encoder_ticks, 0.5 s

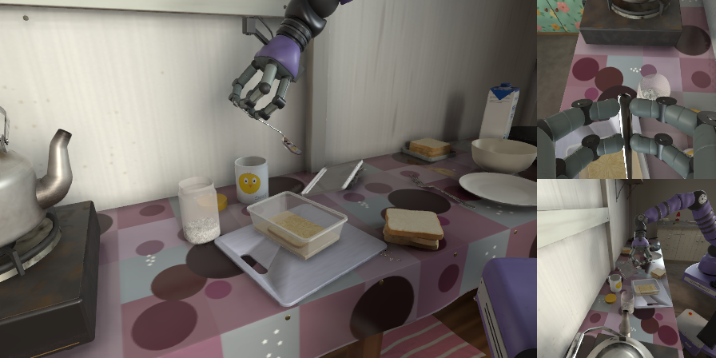R joints -48 34 19 80 33 62 -1, 207 579 257, -50 41 -76, 65 76 -2, 7, tips 18 -13 130, 18 11 130, -18 11 130, -18 -10 130. Torso joints 502. Camera -332 322 374, 86 34 -38, 36 -93 -3
1503,2431,2266,2963,2422,2755,2042,7,18,-13,130,18,11,130,-18,11,130,-18,-10,130,502

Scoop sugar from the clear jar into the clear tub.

1473,2498,2335,2916,2573,2574,2072,0,18,-11,129,18,6,128,-18,8,128,-18,-6,128,502
